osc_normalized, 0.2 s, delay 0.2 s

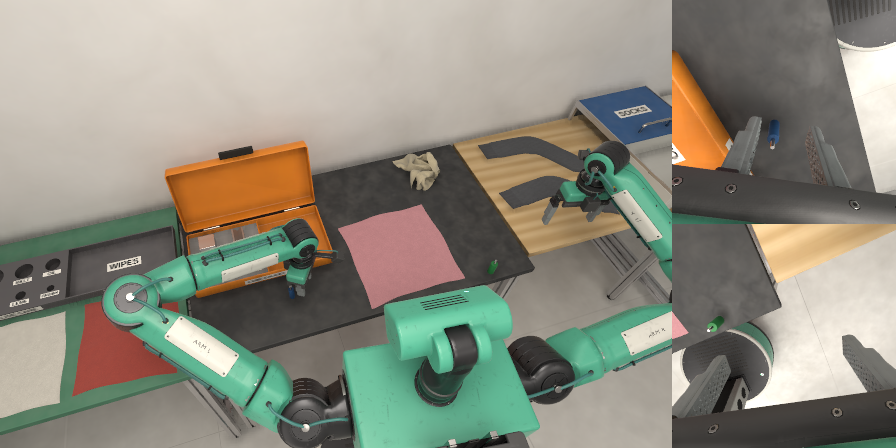R 430 -501 233, -1 0 -100, -10 -100 0, 110. L 427 210 109, 0 1 -100, -91 42 1, 44. Base. Camera -169 224 1142, 60 -10 -79, -17 -98 0

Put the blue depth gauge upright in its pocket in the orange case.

[0.000, 0.000, 0.000, 0.000, 0.000, 0.000, -1.00, 0.035, 0.054, -0.010, 0.001, 0.003, 0.315, 0.19, 0.000, 0.000, 0.000]
